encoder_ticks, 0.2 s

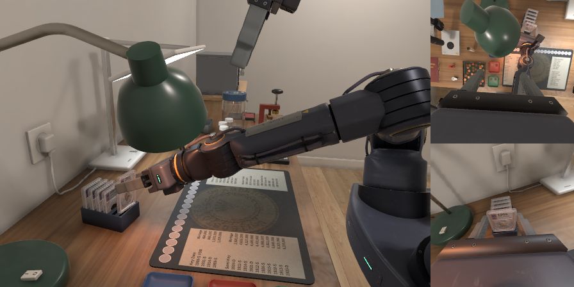R joints -66 87 -70 84 -36 0 106, 681 12 104, 90 -13 -41, -19 -97 -11, 63. L joints -59 12 -34 76 -21 86 22, 448 143 386, 32 4 -95, -1 -100 -5, 84. Torso joints 399. Camera 430 592 415, 11 -94 -33, -99 -13 3
1294,3037,1253,3004,1642,2048,3256,63,1371,2188,1662,2912,1806,3031,2301,84,399

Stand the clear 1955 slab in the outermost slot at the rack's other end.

1293,3044,1250,3005,1646,2046,3259,56,1371,2188,1662,2912,1806,3031,2301,84,399
